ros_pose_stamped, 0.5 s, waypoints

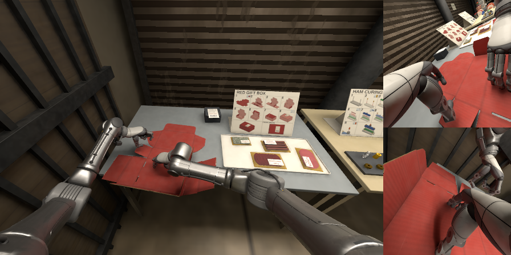R 575 195 16, 3 3 -100, 37 93 4, 104, tips 9 -12 132, 24 112 135, 7 114 135, -12 113 131. L 713 326 74, 10 -23 -97, -66 71 -24, 28, tips 15 -20 122, 17 -81 123, 7 -47 80, -11 -43 72. Base. Head 5 41. Camera 134 6 729, 75 6 -66, 8 -100 0
right_pose: {position: {x: 0.5745, y: 0.1954, z: 0.0156}, orientation: {x: 0.187, y: 0.982, z: 0.016, w: 0.012}}
right_gripper: {position: 0.1037}
right_thumb: {thumb_x: 0.0085, thumb_y: -0.0121, thumb_z: 0.1318}
right_index: {index_x: 0.0244, index_y: 0.1124, index_z: 0.1346}
right_middle: {middle_x: 0.0066, middle_y: 0.1140, middle_z: 0.1352}
right_ring: {ring_x: -0.0116, ring_y: 0.1134, ring_z: 0.1313}
left_pose: {position: {x: 0.7135, y: 0.3264, z: 0.0743}, orientation: {x: -0.356, y: 0.926, z: -0.128, w: 0.004}}
left_gripper: {position: 0.0276}
left_thumb: {thumb_x: 0.0147, thumb_y: -0.0202, thumb_z: 0.1219}
left_index: {index_x: 0.0169, index_y: -0.0809, index_z: 0.1233}
left_middle: {middle_x: 0.0067, middle_y: -0.0472, middle_z: 0.0805}
left_ring: {ring_x: -0.0106, ring_y: -0.0434, ring_z: 0.0715}
base: {forward: 0.0000, left: 0.0000, turn_left: 0.000}
head: {pan: 0.082, tilt: 0.721}

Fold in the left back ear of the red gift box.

right_pose: {position: {x: 0.5732, y: 0.1929, z: -0.0025}, orientation: {x: 0.193, y: 0.981, z: 0.009, w: 0.004}}
right_gripper: {position: 0.0937}
right_thumb: {thumb_x: 0.0096, thumb_y: -0.0054, thumb_z: 0.1330}
right_index: {index_x: 0.0245, index_y: 0.1125, index_z: 0.1346}
right_middle: {middle_x: 0.0046, middle_y: 0.1094, middle_z: 0.1373}
right_ring: {ring_x: -0.0111, ring_y: 0.1137, ring_z: 0.1309}
left_pose: {position: {x: 0.7147, y: 0.3847, z: 0.0383}, orientation: {x: -0.357, y: 0.925, z: -0.127, w: 0.002}}
left_gripper: {position: 0.0278}
left_thumb: {thumb_x: 0.0149, thumb_y: -0.0204, thumb_z: 0.1219}
left_index: {index_x: 0.0166, index_y: -0.0811, index_z: 0.1236}
left_middle: {middle_x: 0.0064, middle_y: -0.0474, middle_z: 0.0802}
left_ring: {ring_x: -0.0108, ring_y: -0.0432, ring_z: 0.0718}
